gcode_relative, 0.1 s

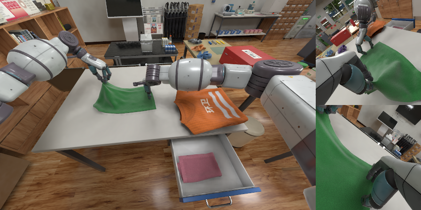R 793 5 833, 1 0 -100, 99 14 1, 52, tips 21 22 153, 30 94 154, 6 94 154. L 853 294 927, 0 0 -100, 8 100 0, 0, tips 21 -45 154, 30 -66 156, 5 -65 154. Base. Head -6 49. Camera 225 -8 1349, 66 -6 -75, -10 -100 0

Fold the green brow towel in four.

T1 G91 G1 X0.0 Y0.7 Z-1.1 A0.0 B0.0 C0.0 S52.6
